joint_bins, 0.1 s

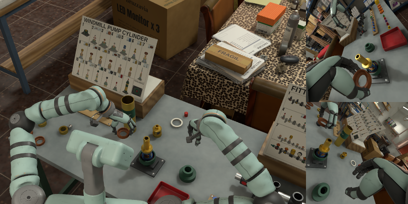R joints 111 117 -49 125 144 -94 52, 419 -303 240, 0 0 -100, 94 35 0, 33, tips 13 17 104, 20 62 106, 5 62 105. L joints 117 52 -59 103 132 -83 26, 475 -26 186, 0 2 -100, -17 99 2, 44, tips 13 -11 105, 20 -67 106, 5 -67 105. Torso joints 100. Base. Camera -414 -245 1214, 72 8 -69, 10 -100 -1

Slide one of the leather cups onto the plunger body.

128 128 128 128 128 128 128 105 128 128 128 128 128 128 128 128 128 136 113 125 115 126 128 132 91 128 128 128 128 128 128 128 128 128 128 128 128 128
